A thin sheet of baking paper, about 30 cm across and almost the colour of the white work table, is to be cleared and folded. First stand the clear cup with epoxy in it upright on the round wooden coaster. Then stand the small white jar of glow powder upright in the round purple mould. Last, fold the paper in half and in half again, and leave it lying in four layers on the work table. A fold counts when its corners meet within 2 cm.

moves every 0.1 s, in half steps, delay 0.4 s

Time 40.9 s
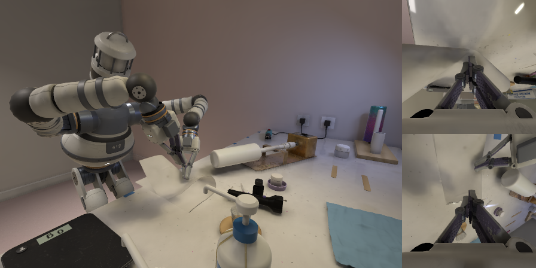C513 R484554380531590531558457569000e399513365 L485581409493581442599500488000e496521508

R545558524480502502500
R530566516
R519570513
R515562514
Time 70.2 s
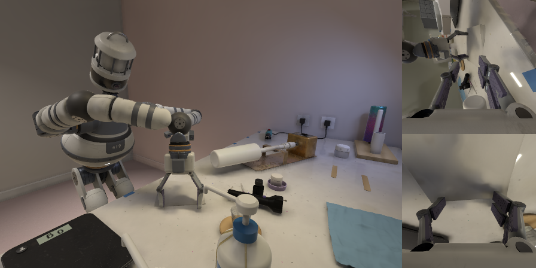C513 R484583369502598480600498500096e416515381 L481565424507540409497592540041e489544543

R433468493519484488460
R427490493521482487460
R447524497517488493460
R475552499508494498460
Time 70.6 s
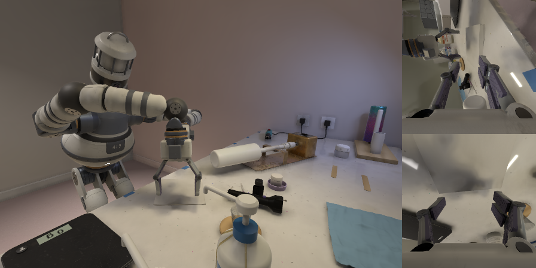C513 R481572368504598482600496502096e413510379 L481565424507540409497592540041e489544543

R494560500502498501460
R498550499501500502460e503526491
R498536501501500502460
R499528502500500500476
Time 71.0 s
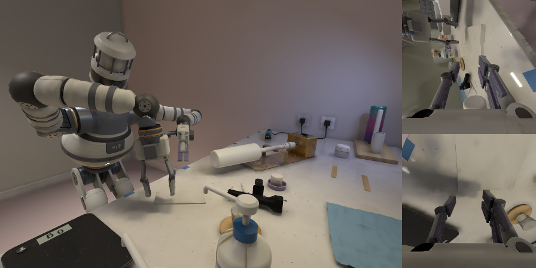C513 R470572367513599494599488511056e396504366 L481565424507540409497592540041e489544543

R501520502
R498518501
R500518500
hold
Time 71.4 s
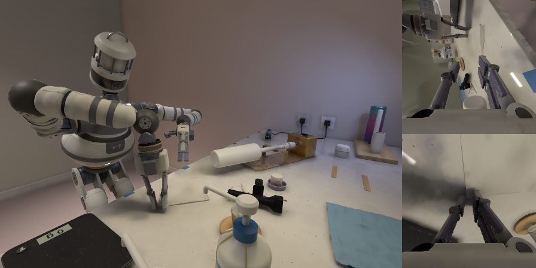C513 R469582367512599494599489511016e396509364 L481565424507540409497592540041e489544543

R498508499
R496496499
R498472499
R499444502
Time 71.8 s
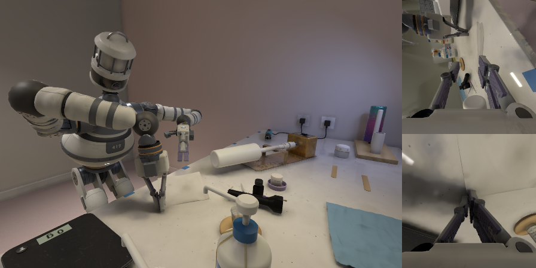C513 R469583367514599494599487511001e396510364 L481565424507540409497592540041e489544543

R500430521
R499436544e496470514
R497460572502500501500
R495484593504500501500
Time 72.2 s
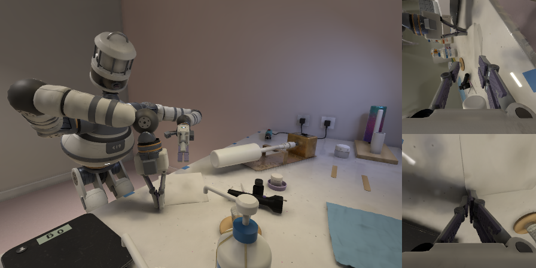C513 R469579367513599494599488511001e396509364 L481565424507540409497592540041e489545543

R494496604504500499500
R495502600504500499500 L500500500
R497520572
R499542544e518514503
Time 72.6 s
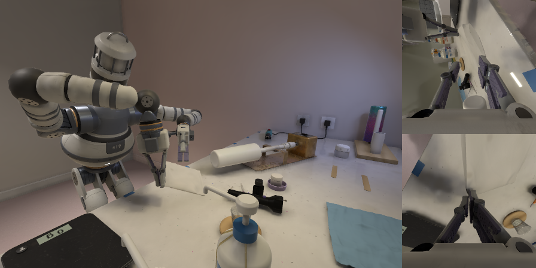C513 R468568378513599495599488511001e395502367 L481565424507540409497592540041e489545543

R498556521
R498556507
R498546501
R500530500
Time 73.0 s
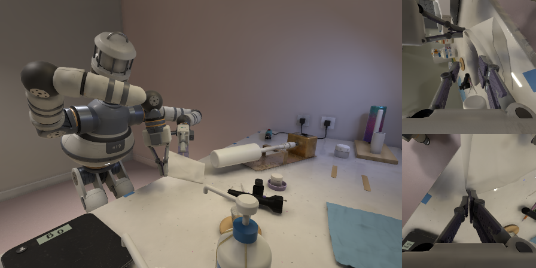C513 R467571395513599496599487511001e398498372 L481565424507540409497592540041e489544543

R500522500
R500518500
R500510500
R500508500
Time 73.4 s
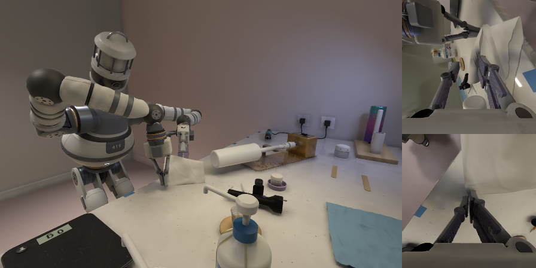C513 R467581397513599497599487511001e401502372 L481565424507540409497592540041e489544543

hold
hold
hold
hold
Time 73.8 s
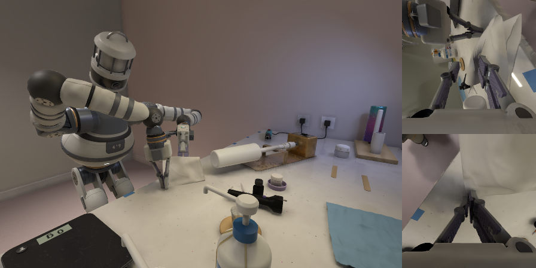C513 R467583397513599497599487511001e402503371 L481565424507540409497592540041e489544543

R500496500
R500482500
R499454498
R496428493500500500518e477476499
R480414477e459472487
R463414459500500500540e441472478
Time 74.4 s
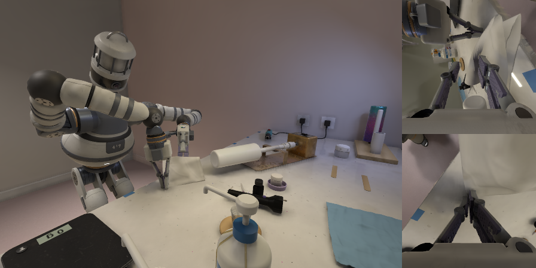C513 R467582397513599497599487511001e402503371 L481565424507540409497592540041e489544543

R447420441500500500540e427474472
R437436431501500502540e421486467
R438448433501500502535e427492472
R447456443501500502529e440504474
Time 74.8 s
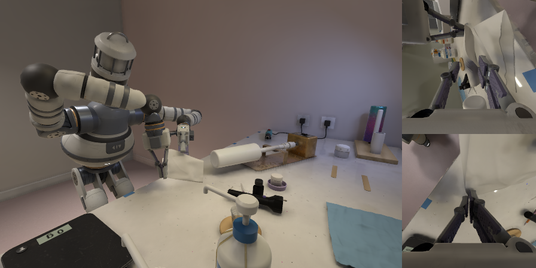C513 R466570395514599497599487511001e397498371 L481565424507540409497592540041e489545543

R463470459e460512479
R477482473e479512485
R490492486e492506494
Re499502498
